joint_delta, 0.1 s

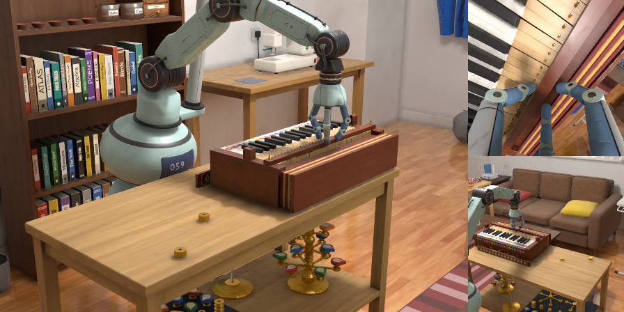R joints -5 35 65 -1 68 6, 591 57 135, 0 1 -100, 100 -1 0, 39, tips 0 -29 147, 24 14 146, -23 14 146. Torso joints 162. Base. Camera 1544 -1339 602, -65 70 -30, 73 68 -1

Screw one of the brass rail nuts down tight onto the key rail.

R500500500500500500504t500499500i502501500m497501500 B500500500
